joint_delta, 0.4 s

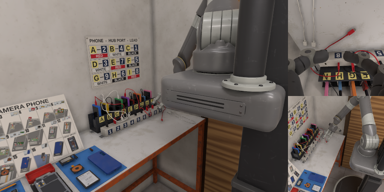R joints 68 54 28 108 -49 14 -95, 507 -368 900, 32 -3 -95, 14 99 2, 27, tips 0 -26 158, 30 125 157, 0 24 160, -30 125 157. Torso joints 904. Base. Camera -153 535 1267, 68 -68 -27, -72 -70 -4

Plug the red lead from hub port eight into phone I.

R404452440537525600586501t500500500i500499500m500500500r500501499 B500500500
